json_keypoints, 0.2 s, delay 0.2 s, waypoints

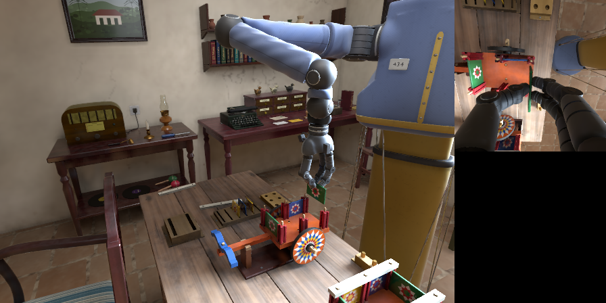R 562 -151 248, -3 1 -100, -93 37 3, 0, tips 0 -12 176, 15 11 178, -15 11 178. Base. Camera 1353 224 676, -66 -67 -34, -70 71 -4
{"arm": {"points": [566.1, -151.6, 367.7, 571.9, -154.6, 247.4, 553.1, -147.1, 248.1], "thumb": [0.0, -11.8, 176.2], "index": [15.2, 10.7, 177.7], "middle": [-15.2, 11.1, 177.8]}, "base": [0.0, 0.0, 0.000]}

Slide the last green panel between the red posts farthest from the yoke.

{"arm": {"points": [566.2, -151.2, 362.4, 572.0, -153.8, 242.2, 553.3, -146.3, 242.8], "thumb": [0.0, -0.4, 171.4], "index": [15.2, 1.9, 174.1], "middle": [-15.2, 2.7, 174.3]}}
